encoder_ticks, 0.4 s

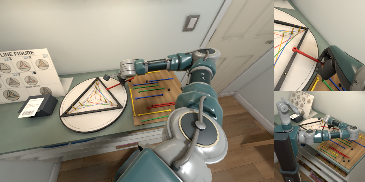R joints 85 78 -94 127 47 -71 76, 482 -288 64, 2 0 -100, 95 -31 2, 0, tips 18 38 106, 19 55 108, 6 44 65, -10 40 59, -21 38 54. Torso joints 624. Base. Head -45 51. Camera 106 -59 520, 44 -44 -78, -71 -71 0
3015,2934,982,3492,2579,1238,2914,0,18,38,106,19,55,108,6,44,65,-10,40,59,-21,38,54,624,0,0,2048,1537,2629

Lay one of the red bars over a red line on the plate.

3009,2757,997,3471,2547,1189,2964,0,20,54,96,22,40,97,6,44,66,-10,40,58,-20,38,55,624,0,0,2048,1538,2629
